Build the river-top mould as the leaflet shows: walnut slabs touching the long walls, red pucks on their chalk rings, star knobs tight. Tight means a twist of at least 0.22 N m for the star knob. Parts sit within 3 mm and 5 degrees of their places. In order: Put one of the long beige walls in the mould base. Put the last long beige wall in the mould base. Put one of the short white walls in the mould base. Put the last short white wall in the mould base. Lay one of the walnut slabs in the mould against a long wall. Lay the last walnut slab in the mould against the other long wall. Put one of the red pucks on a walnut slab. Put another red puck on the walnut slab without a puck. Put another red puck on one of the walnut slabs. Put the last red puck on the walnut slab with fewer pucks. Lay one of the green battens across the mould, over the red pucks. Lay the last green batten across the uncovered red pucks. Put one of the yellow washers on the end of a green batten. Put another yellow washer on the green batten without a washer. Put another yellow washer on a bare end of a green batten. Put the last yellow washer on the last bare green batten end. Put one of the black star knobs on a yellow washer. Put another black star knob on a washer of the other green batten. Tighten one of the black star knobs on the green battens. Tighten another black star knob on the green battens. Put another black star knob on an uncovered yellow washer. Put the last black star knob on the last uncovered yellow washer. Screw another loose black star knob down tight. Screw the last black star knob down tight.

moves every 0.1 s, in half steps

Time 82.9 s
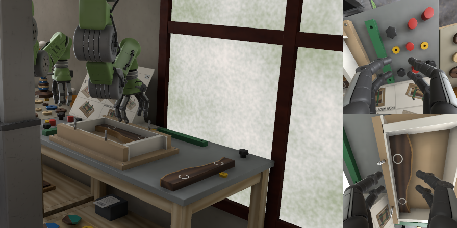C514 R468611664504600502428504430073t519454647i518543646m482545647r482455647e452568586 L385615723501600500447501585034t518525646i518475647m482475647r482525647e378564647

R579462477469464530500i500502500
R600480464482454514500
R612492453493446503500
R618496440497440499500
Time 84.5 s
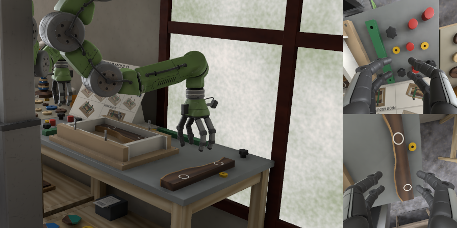C514 R524618594507600493562490422074t519454647i518545646m482545647r482455647e452560563 L385615723501600500447501585034t518525646i518475647m482475647r482525647e378564647

R507582465499486498500
R502568484499492498500
R500548494
R498524496
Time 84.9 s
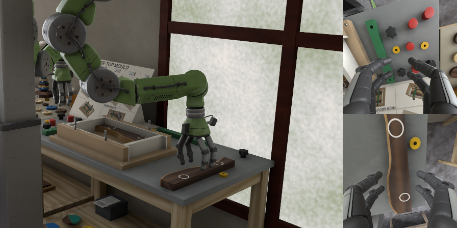C514 R525631591507599493566490426074t519454647i518545646m482545647r482455647e451564562 L385615723501600500447501585034t518525646i518475647m482475647r482525647e378564647

hold
R499500498
hold
hold
R496506500
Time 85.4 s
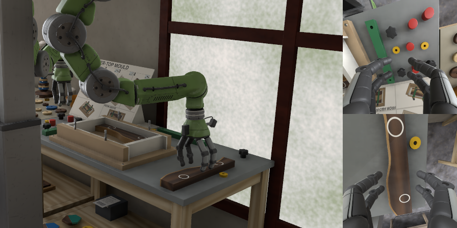C514 R525631591508599493566490426074t519454647i518545646m482545647r482455647e450564562 L385615723501600500447501585034t518525646i518475647m482475647r482525647e378564647

R494514500500502500500
R495522498
R497526499
R499524498
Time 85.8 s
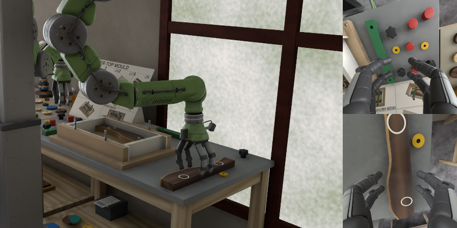C514 R524636591507599493565490425074t519454647i518545646m482545647r482455647e450565561 L385615723501600500447501585034t518525646i518475647m482475647r482525647e378564647

R499516498t500503500i500497500m500497500r500503500
R499510498t500508500i500491500m500492500r500508500
R499506498t500512500i500488500m500488500r500512500
Rt500512500i500488500m500488500r500512500
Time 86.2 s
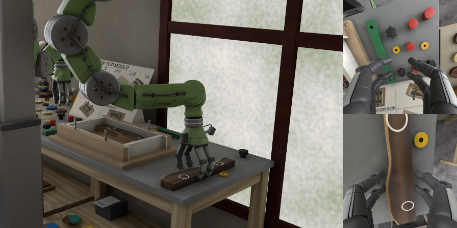C514 R524638591508599493565490425059t519462647i518537647m482539647r482461647e450566562 L385615723501600500447501585034t518525646i518475647m482475647r482525647e378564647

Rt500512500i500488500m500501500r500500499
Rt500501499i500495499m500494499r500506499
Rt500511497i500481495m500478495r500523495
Rt500522493i500466488m500463489r500537489
Rt500526491i500461485m500459486r500543485
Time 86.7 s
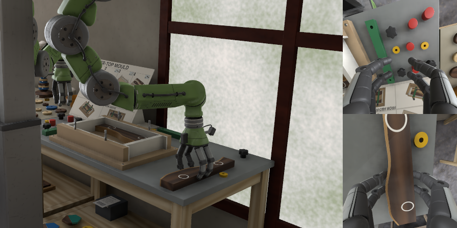C514 R524638591508599493565490425049t519468646i518533646m482537646r482462646e450566562 L385615723501600500447501585034t518525646i518475647m482475647r482525647e378564647

R499490498 L494508500
R497476499 L483528507
R497452503500502500500 L474548515
R496430510500504500500 L464566522
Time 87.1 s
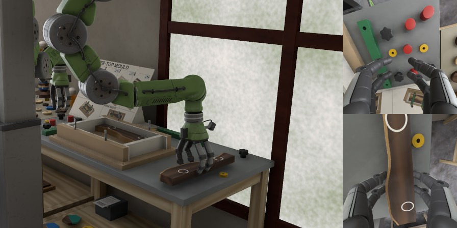C514 R524632591507599493565490424048t519468646i518533646m482537646r482462646e450565561 L382622725501600499447501585034t518525646i518475647m482475647r482525647e378565648

R491414525499510498500 L464564522
R482406545499518498500 L469554515
R474414561500526500500 L480534509
R470432573500530500500 L490514502
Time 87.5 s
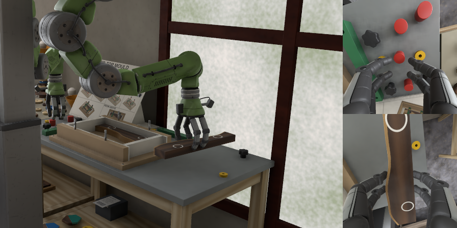C514 R519615601507599492554489416048t519468646i518533646m482537646r482462646e451561562 L376632728501600499447501585034t518525646i518475647m482475647r482525647e377567651

R471454575501530502500
R474470567501528502500
R480482550501522502500
R486490534500514500500
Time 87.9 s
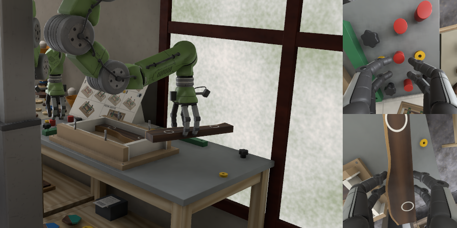C514 R515610614505599490538489408048t519468646i518533646m482537646r482462646e456559567 L377632728501600500447501585034t518525646i518475647m482475647r482525647e377567651

R486494528500512500500
R482494536502514499500
R475490549503522501500
R464488565503530501500
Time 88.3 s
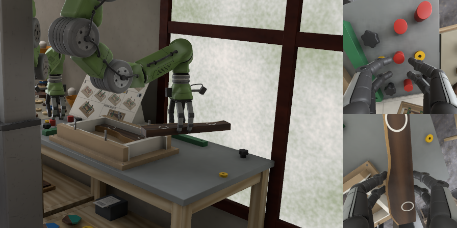C514 R511609623504599490526489404048t519468646i518533646m482537646r482462646e458559570 L376632728501600500447501585034t518525646i518475647m482475647r482525647e377567651

R448486578501538502500
R431484590500546500500
R414482590500552500500
R400482583502554499500
